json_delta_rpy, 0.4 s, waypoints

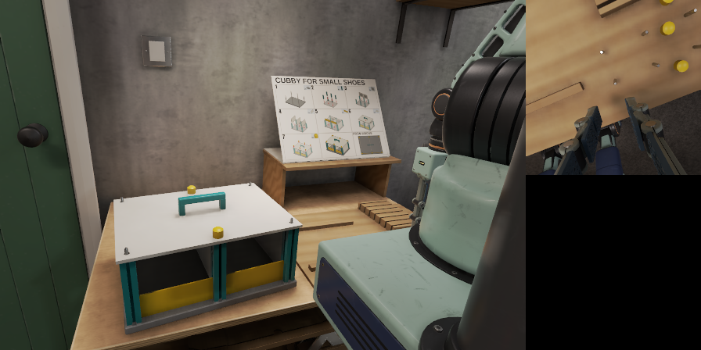R 332 -269 114, -1 1 -100, -16 -99 -1, 36. Base. Camera -166 328 453, 89 -32 -33, -32 -95 4

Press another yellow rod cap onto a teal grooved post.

{"arm": {"position": {"x": -0.9, "y": -129.1, "z": -48.2}, "rotation": {"roll": -0.8, "pitch": -0.5, "yaw": -0.1}}, "base": {"forward": -0.1, "left": 0.0, "turn_left": 0.0}}
